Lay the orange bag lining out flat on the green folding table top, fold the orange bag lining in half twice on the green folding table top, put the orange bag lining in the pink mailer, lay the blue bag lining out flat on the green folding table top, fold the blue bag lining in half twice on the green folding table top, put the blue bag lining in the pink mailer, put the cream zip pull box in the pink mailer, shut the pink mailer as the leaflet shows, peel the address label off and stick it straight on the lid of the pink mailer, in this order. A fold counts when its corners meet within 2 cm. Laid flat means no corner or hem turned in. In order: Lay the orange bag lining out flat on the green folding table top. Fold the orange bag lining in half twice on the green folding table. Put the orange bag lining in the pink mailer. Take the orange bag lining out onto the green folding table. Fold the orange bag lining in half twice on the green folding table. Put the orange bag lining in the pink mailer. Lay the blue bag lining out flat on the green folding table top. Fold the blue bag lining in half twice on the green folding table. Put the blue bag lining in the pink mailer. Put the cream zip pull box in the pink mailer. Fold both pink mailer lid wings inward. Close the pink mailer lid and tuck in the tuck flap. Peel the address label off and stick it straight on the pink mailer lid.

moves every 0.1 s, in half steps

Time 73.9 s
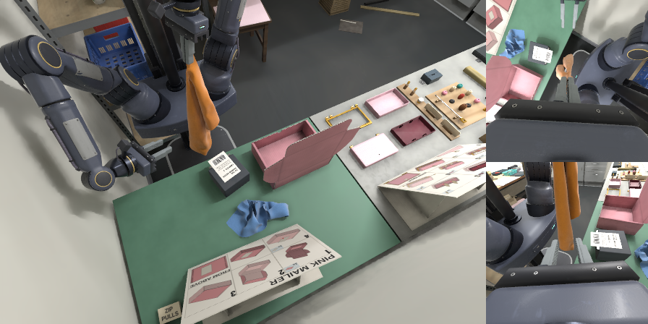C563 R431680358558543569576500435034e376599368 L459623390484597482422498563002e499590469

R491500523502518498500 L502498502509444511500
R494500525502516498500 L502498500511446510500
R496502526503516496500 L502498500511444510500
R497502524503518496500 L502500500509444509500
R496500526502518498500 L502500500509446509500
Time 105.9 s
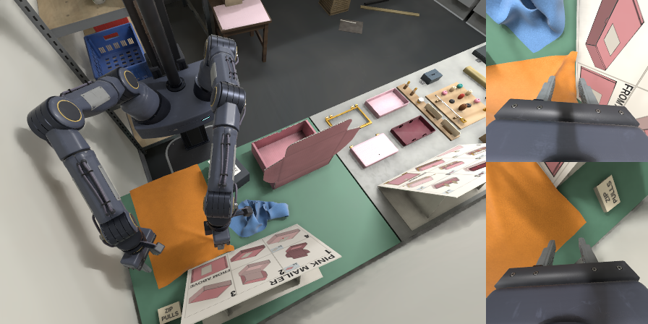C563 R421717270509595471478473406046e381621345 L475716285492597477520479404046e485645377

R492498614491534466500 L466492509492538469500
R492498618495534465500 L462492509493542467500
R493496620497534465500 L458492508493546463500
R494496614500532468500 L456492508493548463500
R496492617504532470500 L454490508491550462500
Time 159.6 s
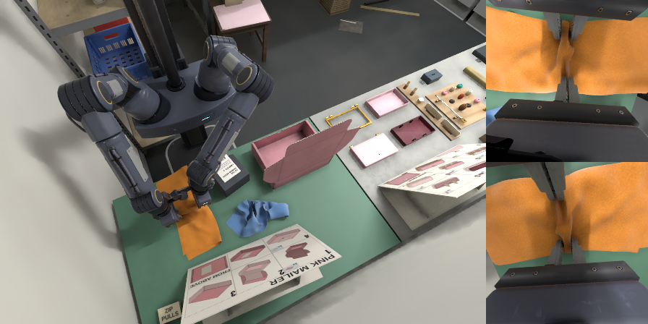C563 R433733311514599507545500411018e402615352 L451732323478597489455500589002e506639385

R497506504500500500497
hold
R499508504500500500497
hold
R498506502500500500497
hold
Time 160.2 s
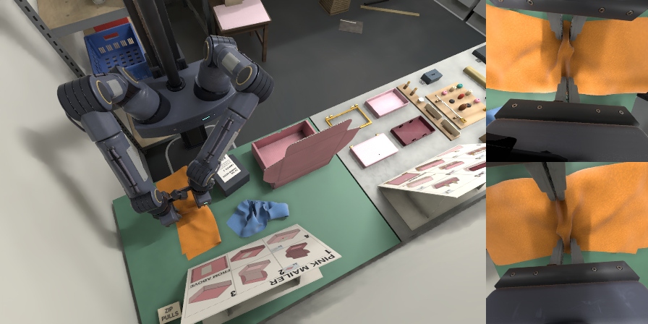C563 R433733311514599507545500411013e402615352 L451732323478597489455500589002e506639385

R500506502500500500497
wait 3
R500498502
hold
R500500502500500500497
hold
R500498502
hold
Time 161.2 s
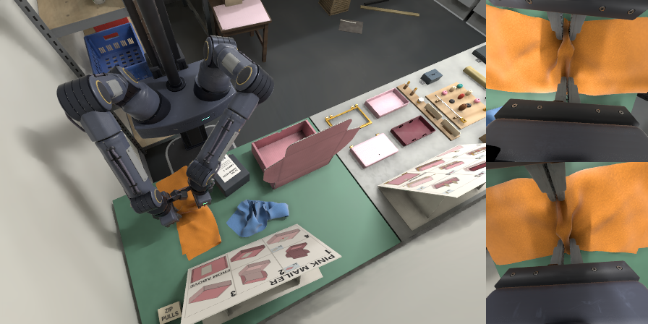C563 R433733311514599507545500411010e402615353 L451732323478597489455500589002e506639385

R500498502500500500497
hold
R500500502500500500539 L500500502500500500533
hold
hold
hold
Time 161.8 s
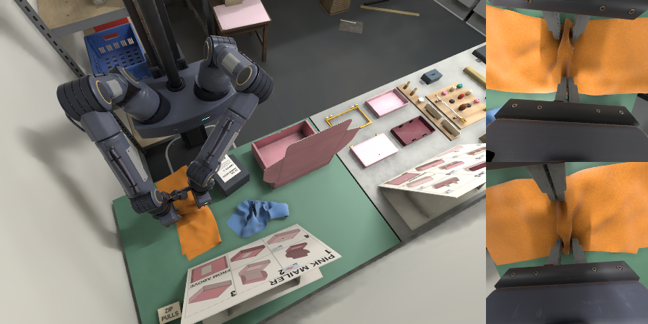C563 R433733311514599507545500411028e402615352 L451732323478597489455500589005e505639385

hold
hold
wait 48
L500498502
R500484502 L500484502
R498464502500500500497 L500464502500500500497
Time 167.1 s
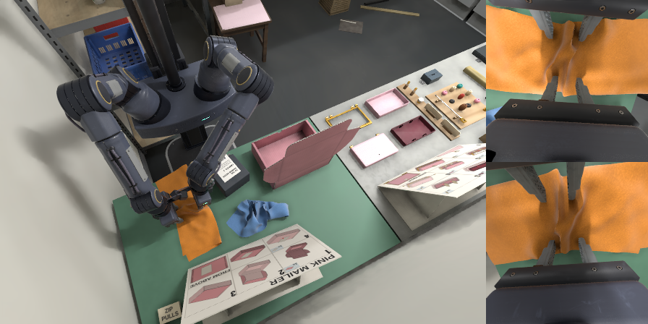C563 R433732311514599507545500411045e402615353 L451731323478597489455500589035e505638385

R497440504 L500446500
R497428508 L500440498498496502500
R495440522500502500497 L503446480493478505500
R488468541500504498500 L505462460489458509497
R483490552500504498497 L510476445486444512500
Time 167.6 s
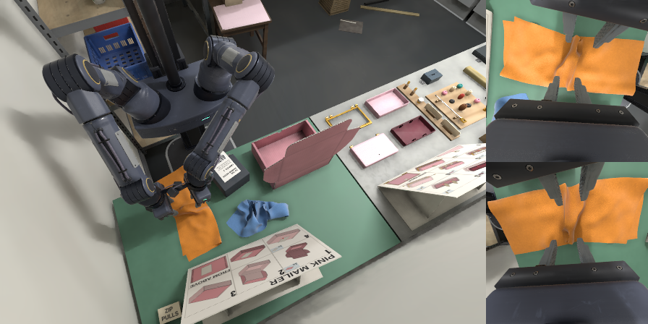C563 R432719315514599507544500410039e397606361 L452719318477596482442502582029e505631388

R480500554500504498500 L512482441484438514497
R480502556502504500497 L512484441484438514500
R482504554502504500500 L510484441484440514497
R485506548500504500497 L503492438486438516500
R488510541 L490504438487438518497e448506479
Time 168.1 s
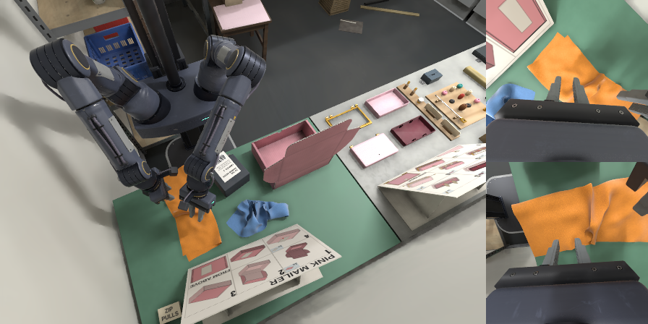C563 R427720329516599507540500408030e392600366 L454715302482589458408500539023e498626388

R494514531500502500497 L474520438491442521500
R501518522500504500500e510504497 L465532435493442523497
R503520521500504500497e515506494 L459536434493442523500
R503520519e513508492 L455538433492440525497
R501518518500502500497e509508491 L458534438493444523500
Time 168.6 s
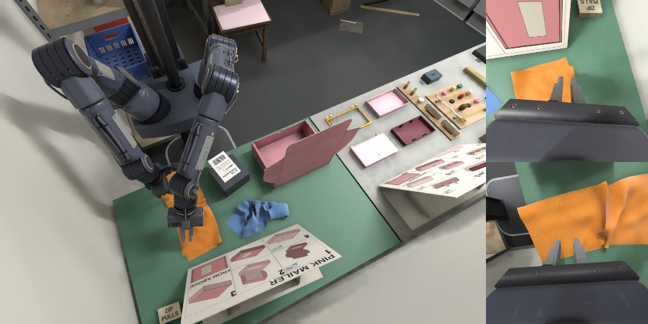C563 R427725335516599506538500407024e394601366 L446723284490583445403480487014e478635379

R502516516e509508493 L465532447493452519497
R502510512500502500497e507506495 L476520466494468513500
Re503504496 L489508488497486506497
R502498502500500500497 L500500500
L502500502500500500497
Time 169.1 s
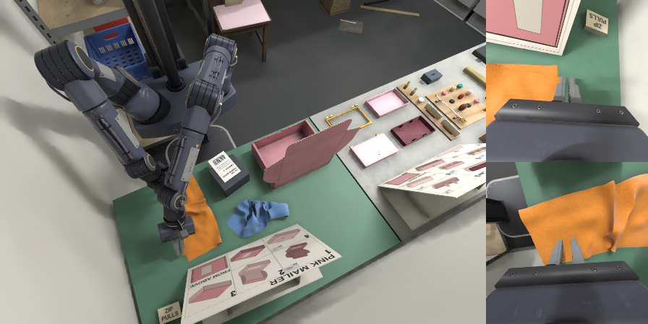C563 R427727337516599506537500407015e395602365 L440728276496581441411470466006e467644376

R500498502500500500497
hold
R500498502500500500497
hold
R502498502500500500497
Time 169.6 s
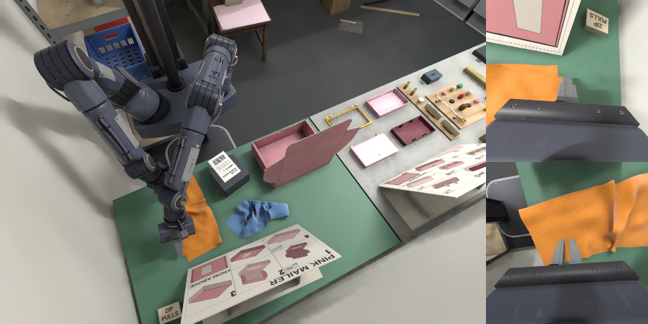C563 R427727336516598507537500407009e395602365 L440728276496581441411470466000e468644376

hold
R502502502 L502500502
R502506500 L502504500
R502510498500498500500 L503506496
R502512498 L503508496
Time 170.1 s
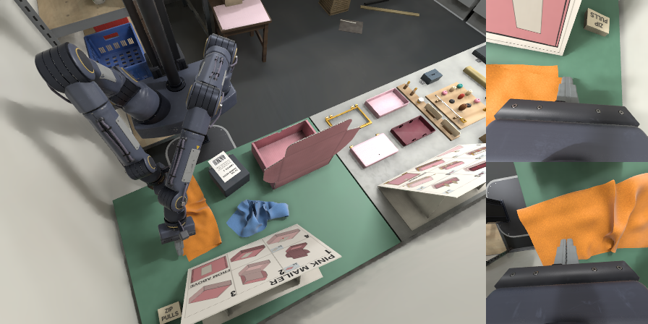C563 R427728336516598507537500407001e395603364 L441729276496581441411470466000e468645376

R502512500 L503510496
R502514500 L502512498
R502516500500498500500 L502512498
R502520502 L502514500
R499516506 L502514500
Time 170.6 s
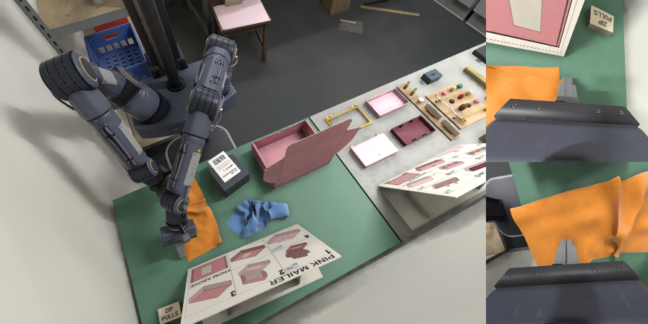C563 R427733336516598507539501408001e397606361 L441733275496581441411470466000e467649375

R496508518 L502508498
R492506525 L505510495
R492506531500500500500 L505510493
R491506533 L507510493
R489506535 L507510493
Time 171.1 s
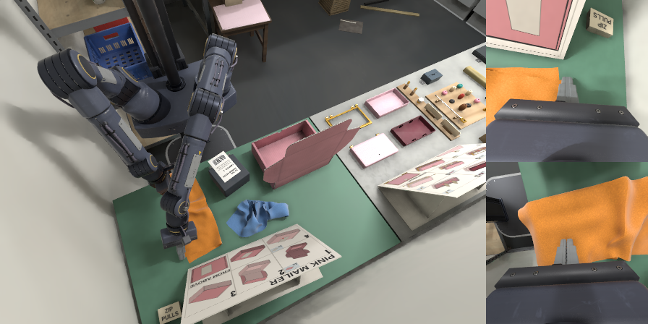C563 R426733340516598506539499408001e396604362 L442733273495581441411470466000e468652374

R489506533 L507510493
R491506533 L507510493
R491506535 L507510493
R491506535 L507510493
R492506531 L507510495
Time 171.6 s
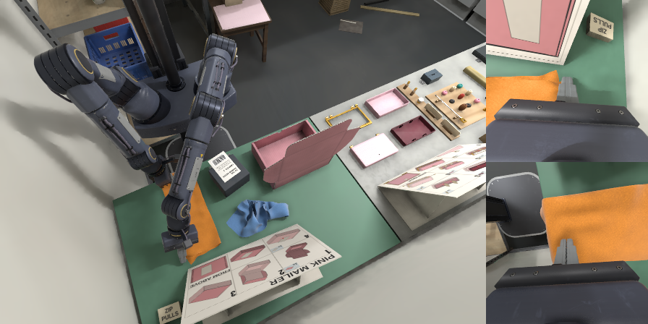C563 R424733347516598506538499408001e394603364 L443733270496581441411470466000e468655374

R493506523 L504510499
hold
hold
hold
hold
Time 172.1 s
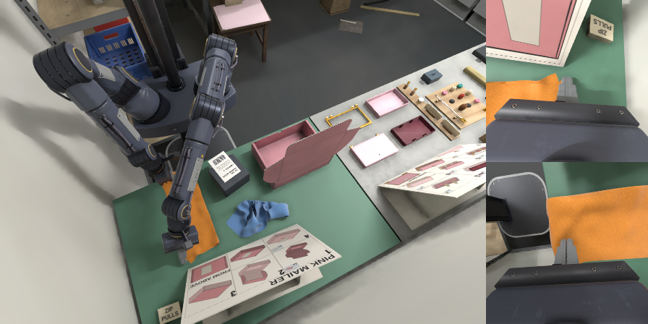C563 R423733349516598506539499408001e394602364 L443733269495581441411470466000e468656373

hold
hold
hold
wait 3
R497490508 L501494504
R493476505 L501480504
